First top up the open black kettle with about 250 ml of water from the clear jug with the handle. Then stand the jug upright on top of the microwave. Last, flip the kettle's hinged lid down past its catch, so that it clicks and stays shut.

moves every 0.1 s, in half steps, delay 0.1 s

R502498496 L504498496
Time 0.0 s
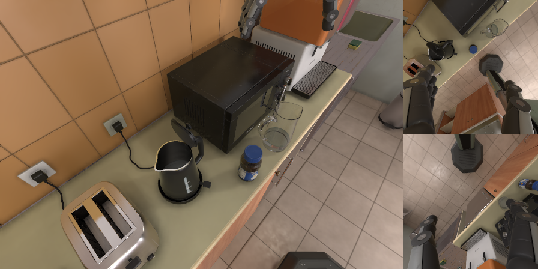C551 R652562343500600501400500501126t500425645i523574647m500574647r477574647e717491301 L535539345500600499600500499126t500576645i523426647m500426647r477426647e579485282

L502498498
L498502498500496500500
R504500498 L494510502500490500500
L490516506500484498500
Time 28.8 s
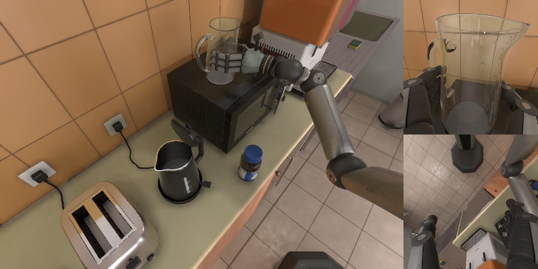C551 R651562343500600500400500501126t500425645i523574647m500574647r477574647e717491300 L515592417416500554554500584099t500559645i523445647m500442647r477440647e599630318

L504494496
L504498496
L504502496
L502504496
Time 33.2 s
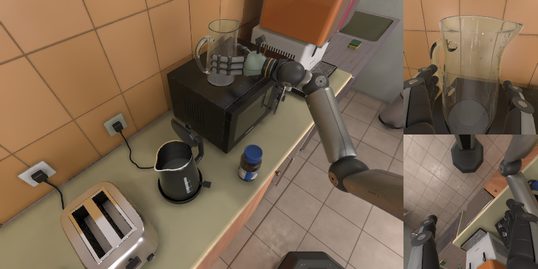C551 R651562343500600500400500501126t500425645i523574647m500574647r477574647e717491301 L518593415416500554554501584123t500571645i523431647m500431647r477431647e600631316

L565496439498498496500t500496500i500504500m500504500r500505500
L561496429496494492500i500504500m500504500r500504500
L543498420494490488500t500497500i500504500m500504500r500504500
L521504414492488484500t500497500i500504500m500504500r500504500e526502490
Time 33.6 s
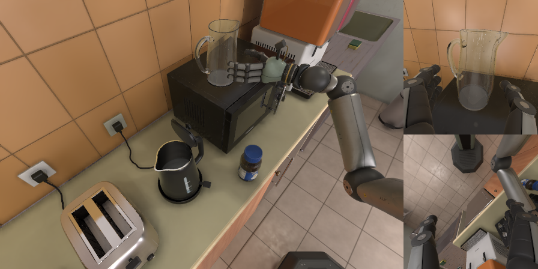C551 R652562343500600500400500501126t500425645i523574647m500574647r477574647e717491301 L530593402414506551552500586114t500567645i523435647m500435647r477436647e610635311

L493506418492486478500t500497500m500504500r500504500e510492506
L465510422490484476500t500497500i500503500m500504500r500504500
L447512428488482474500t500497500i500503500m500504500r500504500
L435514433488482474500t500497500i500503500m500504500r500504500e500456552
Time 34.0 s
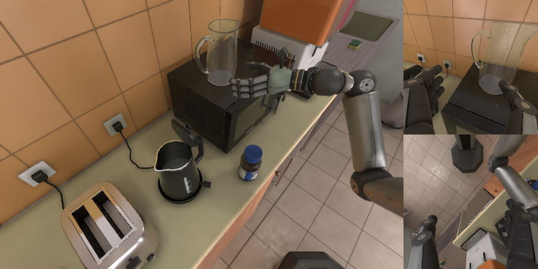C551 R652562343500600500400500501126t500425645i523574647m500574647r477574647e717491301 L527596384412523542542498591106t500563645i523439647m500440647r477441647e615634311

L427514439490484474500t500497500i500503500m500504500r500504500e507444560
L424516445490484476500t500497500i500504500m500504500r500504500e503436560
L426516447490486480500t500496500m500504500r500504500e494440554
L430518447492488482500i500504500m500504500r500504500e490444546
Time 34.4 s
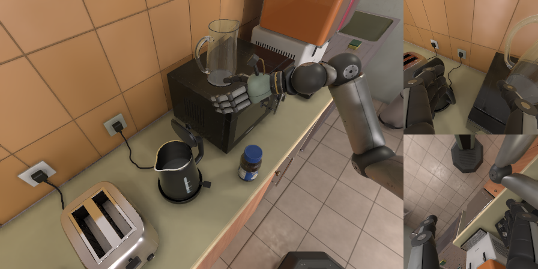C551 R652562343500600501400500501126t500425645i523574647m500574647r477574647e717491301 L510600372414542528531499595098t500560645i523443647m500445647r477445647e615623322

L438516449494492488500t500496500i500504500m500504500r500504500e482462532
L446514450496494492500t500496500m500504500r500504500e472484516
L454510452t500496500i500504500m500504500r500505500e480490512
L460504456t500496500i500504500m500504500r500505500e490488510
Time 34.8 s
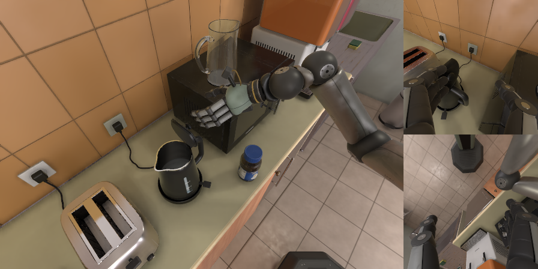C551 R652562343500600500400500501126t500425645i523574647m500574647r477574647e717491301 L497605361417551522526500597090t500556645i523447647m500449647r477449647e611615329

L468506458t500496500i500504500m500504500r500505500e486496504
L470504460t500496500i500504500m500504500r500505500
L472506462t500496500i500504500m500504500r500505500
L472510462t500496500i500504500m500504500r500505500
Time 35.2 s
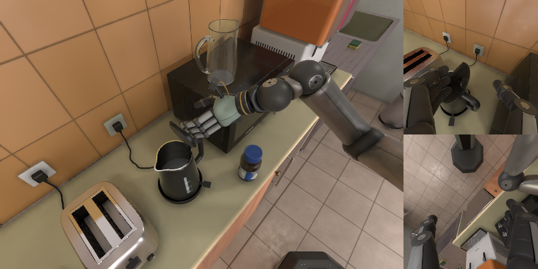C551 R652562343500600501400500501126t500425645i523574647m500574647r477574647e717491301 L489607352417551522526500597082t500552645i523451647m500453647r477455647e608614331

L474514462t500496500i500504500m500504500r500505500
L476514462t500496500i500504500m500505500r500505500
L480516464t500496500i500504500m500505500r500505500
L480518464t500496500i500505500m500505500r500505500
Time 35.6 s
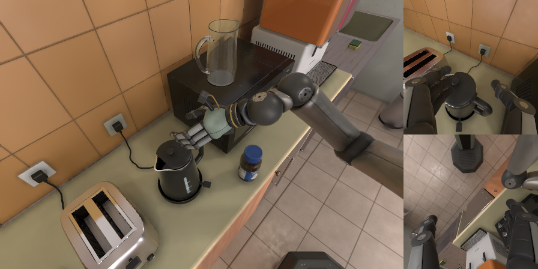C551 R651562343500600500400500501126t500425645i523574647m500574647r477574647e717491301 L483610345417551522526500597073t500549645i523456647m500458647r477461647e603617329

L482520464t500496500i500505500m500505500r500505500
L482524466t500496500i500505500m500505500r500505500
L484524470t500496500i500505500m500505500r500505500
L488522474t500495500i500505500m500505500r500505500
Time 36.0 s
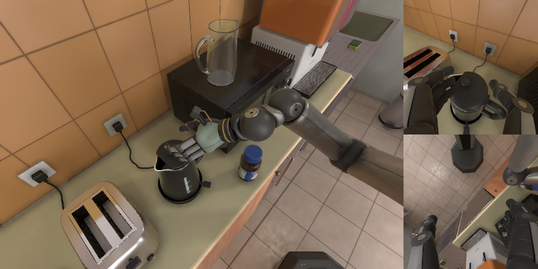C551 R652562343500600500400500501126t500425645i523574647m500574647r477574647e717491301 L478616337417551522525500597064t500545645i523461647m500463647r477466647e599621326

L492516480t500495500i500505500m500505500r500505500
L496510486t500495500i500505500m500505500r500505500
Lt500495500i500505500m500506500r500505500
Lt500495500i500506500m500506500r500505500
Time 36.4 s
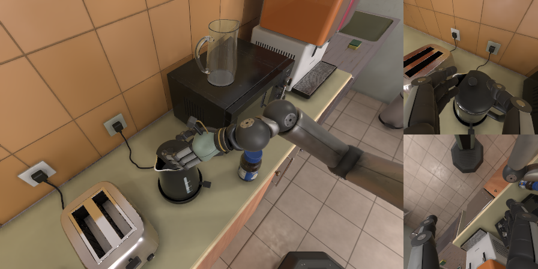C551 R652562343500600500400500501126t500425645i523574647m500574647r477574647e717491301 L476619334417551522525500597053t500540645i523466647m500469647r477472647e598625323

Lt500495500i500506500m500506500r500505500
Lt500495500i500506500m500506500r500505500
Lt500495500i500506500m500506500r500505500
Lt500495500i500506500m500506500r500505500
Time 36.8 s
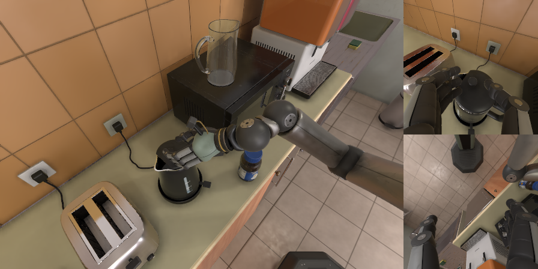C551 R652562343500600500400500501126t500425645i523574647m500574647r477574647e717491301 L476619334417551522525500597043t500535645i523472647m500475647r477476647e598625323

Lt500494500i500506500m500506500r500505500
Lt500494500i500506500m500506500r500505500
Lt500494500i500506500m500506500r500506500
Lt500494500i500506500m500506500r500506500
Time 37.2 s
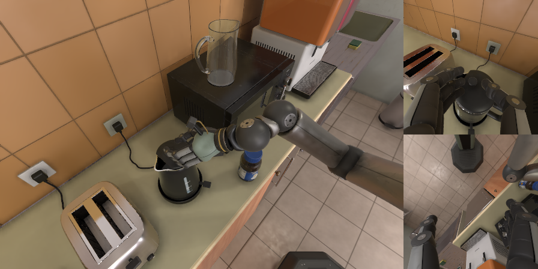C551 R652562343500600500400500501126t500425645i523574647m500574647r477574647e717491301 L476619334417551522525500597029t500529645i523480647m500482647r477483647e598625323

Lt500494500i500506500m500506500r500506500
Lt500494500i500506500m500506500r500506500
Lt500494500i500506500m500506500r500506500
Lt500494500i500506500m500506500r500506500
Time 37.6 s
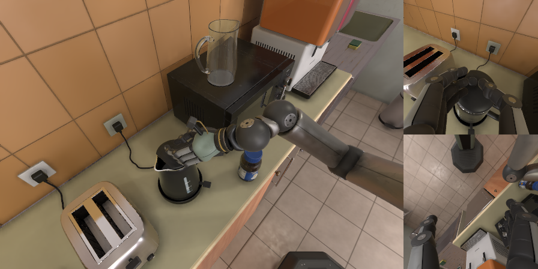C551 R652562343500600500400500501126t500425645i523574647m500574647r477574647e717491301 L476619334417551522525500597016t500523645i523486647m500489647r477489647e598625323

Lt500494500i500506500m500506500r500506500
Lt500494499i500506499
Lt500494499i500506499m500503499
L502498496t500494500
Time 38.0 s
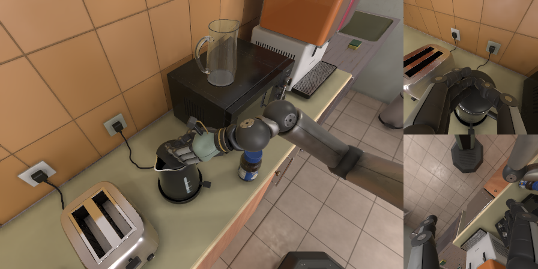C551 R652562343500600500400500501126t500425645i523574647m500574647r477574647e717491301 L476619334417551522525500597004t500516645i523493647m500495647r477495647e598625323

L502502496t500495500
L500506496t500495500i500501500
L500508496t500495500
L500508496t500495500
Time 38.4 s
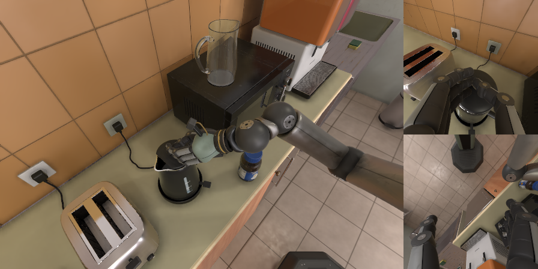C551 R652562343500600500400500501126t500425645i523574647m500574647r477574647e717491301 L476621334417551522525501597000t500511645i523496646m500495647r477496647e598625322

L502508496t500499500
L502506496t500497498i500502499m500503499r500502499
L502506496t500497498
L500508496
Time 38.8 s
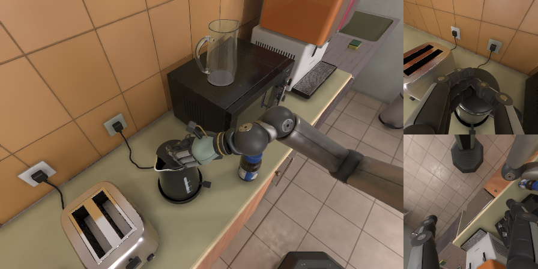C551 R652562343500600500400500501126t500425645i523574647m500574647r477574647e717491301 L476623333417551522525500597000t500510645i523497646m500495647r477497647e599627321

L500508496t500497499i500501500
L500508496
L502508496
L500510494t500486493i500506497m500509496r500506497
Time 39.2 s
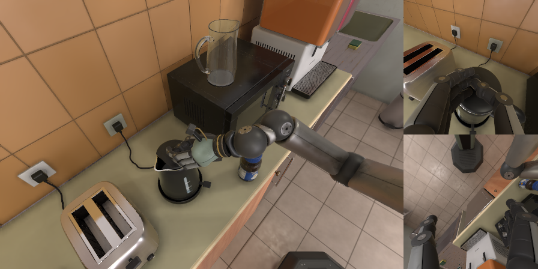C551 R652562343500600501400500501126t500425645i523574647m500574647r477574647e717491301 L476624333416550522525501597000t500509645i523498646m500495647r477498646e600628319

L500514496500500498500t500476486i500511494m500515493r500511494
L500518498t500472482i500513493m500518491r500513493
L500520500
L502522502t500478485r500507497
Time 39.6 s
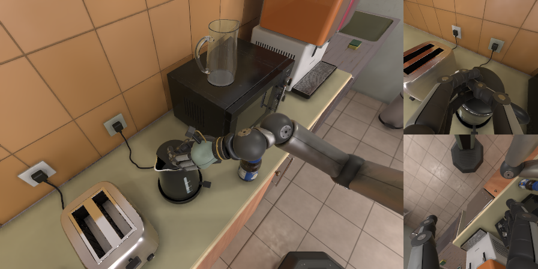C551 R652562342500600501400500501126t500425645i523574647m500574647r477574647e717491301 L475625332416550521525501597000t500502642i523508640m500491648r477506641e600629319

L502498502500500500500i500501500r500503499
Lt500483488
Lt500486490i500499501m500522490r500500501
Lt500487491i500498501m500521490r500498501
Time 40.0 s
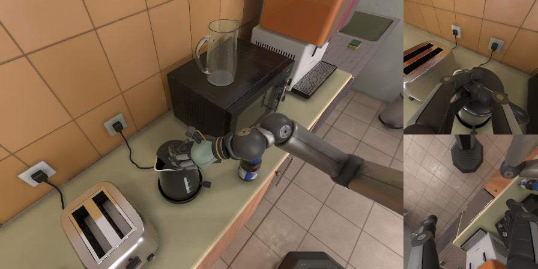C551 R652562343500600500400500501126t500425645i523574647m500574647r477574647e717492301 L475626333416550522525501597000t500497639i523511639m500489649r477510639e600629319

L504494494t500489492m500520491
Lt500491493i500497502m500518492r500497502
Lt500496497i500495503m500515494r500495503
Lt500499498i500495503m500513495r500495503
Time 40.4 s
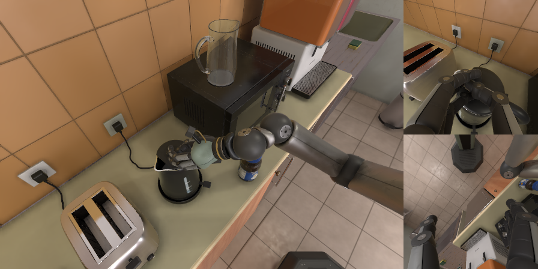C551 R652562342500600501400500501126t500425645i523574647m500574647r477574647e717491301 L475625332416550521525500597000t500498639i523508641m500489649r477508641e600629319

L500492500t500504500i500491504m500507497r500491504
L502484498t500522503i500476505m500490499r500476505
L504468496t500535504i500465504m500476500r500463504
L508448494500500498500t500538504i500464502m500471500r500461502
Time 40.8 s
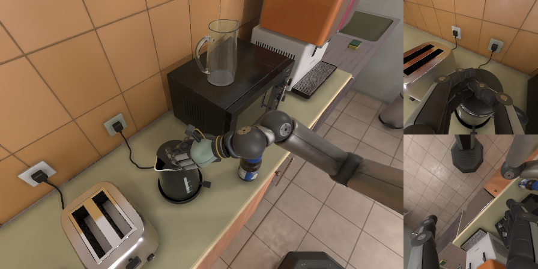C551 R651562343500600500400500501126t500425645i523574647m500574647r477574647e717491301 L475624332416550521525501597003t500508641i523494646m500488648r477494646e599628319

L516432492t500531501
L526422490t500519500i500483499m500485499r500484499e493422560
L534414488m500492499e519386576
L544412486t500504500e537360574
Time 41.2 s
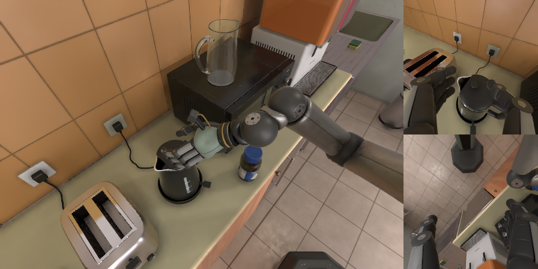C551 R651562343500600500400500501126t500425645i523574647m500574647r477574647e717491301 L479609331417551522525500597063t500542644i523463647m500461648r477461647e596617329

L546418486t500501500m500499499r500499500e547360558
L542428486500500500500e542382536
L530444488e528418518
L518462490t500499501e518448508
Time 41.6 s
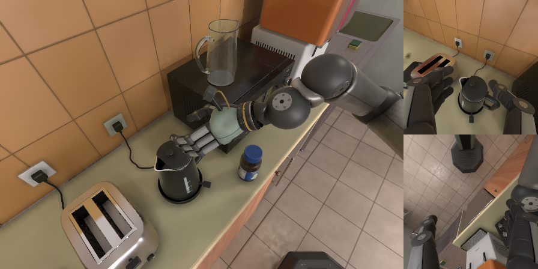C551 R652562343500600500400500501126t500425645i523574647m500574647r477574647e717491301 L488592329417551522526500597067t500544644i523459646m500459647r477459647e605589342

L510480494e512472502
Le508492500
hold
hold
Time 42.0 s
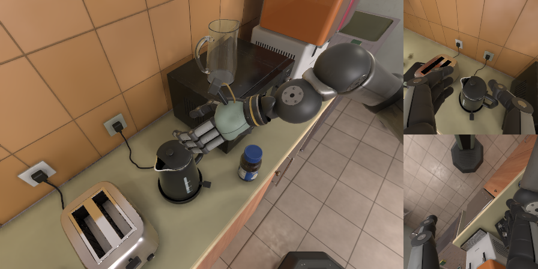C551 R651562343500600500400500501126t500425645i523574647m500574647r477574647e717491301 L489589328417551522526500597067t500543645i523459646m500459647r477459647e608581344

hold
L502496496
hold
hold
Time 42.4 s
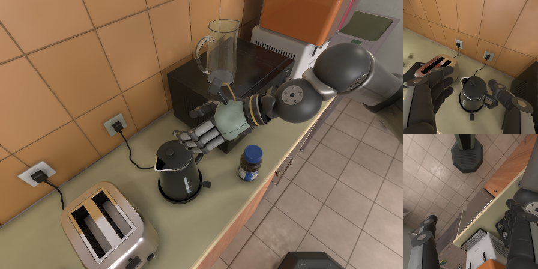C551 R652562343500600500400500501126t500425645i523574647m500574647r477574647e717491301 L489589328417551522526500597066t500543645i523459646m500459647r477459647e608581343

hold
hold
hold
hold
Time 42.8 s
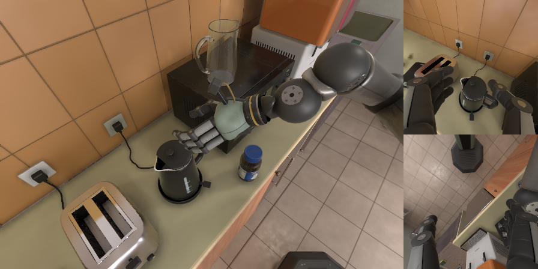C551 R652562343500600500400500501126t500425645i523574647m500574647r477574647e717491301 L489589328417551522526500597066t500543645i523459646m500459647r477459647e608581343

hold
hold
hold
hold
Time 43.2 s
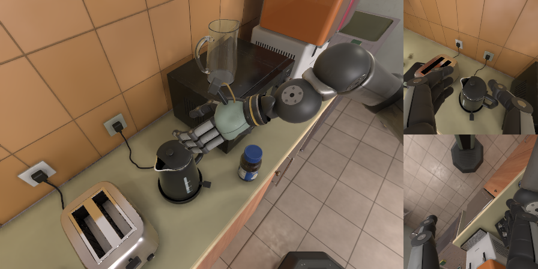C551 R652562343500600500400500501126t500425645i523574647m500574647r477574647e717491301 L489589328417551522526500597066t500543645i523459646m500459647r477459647e608581343

hold
hold
hold
hold
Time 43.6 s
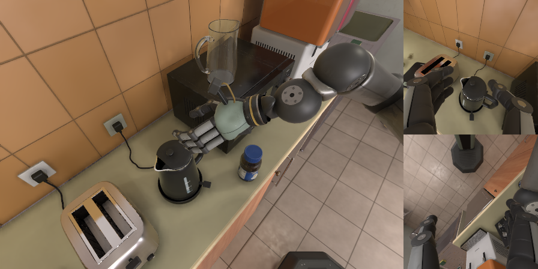C551 R652562343500600500400500501126t500425645i523574647m500574647r477574647e717491301 L489589328417551522526500597066t500543645i523459646m500459647r477459647e608581343

done
